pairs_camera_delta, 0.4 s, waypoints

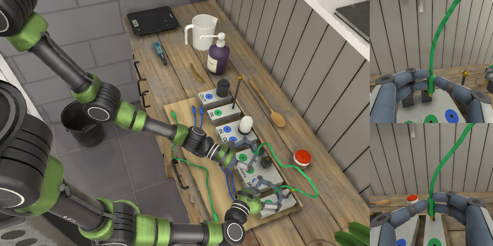R 314 221 969, 93 -26 25, 36 74 -57, 8, tips 0 -14 129, 12 10 131, -12 12 131. L 262 108 1049, 99 -5 11, 10 85 -51, 8, tips 0 13 129, 12 -12 131, -12 -13 131. Base. Camera 1099, 2 -58 -81

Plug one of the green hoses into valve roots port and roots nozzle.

R: position x=+0 y=+1 z=+3 rotation rx=-0.1 ry=+0.0 rz=+0.0 grip=-8 thumb thumb_x=+0 thumb_y=+5 thumb_z=-3 index index_x=+0 index_y=-4 index_z=-2 middle middle_x=+0 middle_y=-4 middle_z=-2 | L: position x=+0 y=+1 z=+3 grip=-8 thumb thumb_x=+0 thumb_y=-6 thumb_z=-3 index index_x=+0 index_y=+4 index_z=-2 middle middle_x=+0 middle_y=+4 middle_z=-2 | base forward=+0 left=+0 turn_left=+0.0
